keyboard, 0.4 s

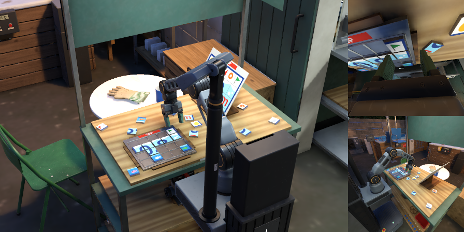R -5 1334 1868, 17 91 -38, 91 0 43, 62. Base. Camera 1419, 0 57 82, 100 1 0

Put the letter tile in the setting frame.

> d44 w70 i13 e10 j4
